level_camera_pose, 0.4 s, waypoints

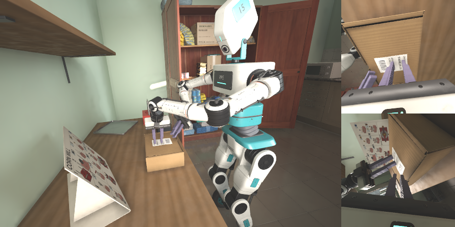R -6 402 850, -47 35 -81, 48 87 9, 13. L -99 416 806, -7 94 34, -98 -1 -20, 28. Base. Camera 1296, -2 30 95, 100 6 0
R498600462453535419548587509013 L475604452493594534402499480028 B500500500

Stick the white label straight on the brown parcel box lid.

R499593475444529423541591505029 L476604451493594534402500480027
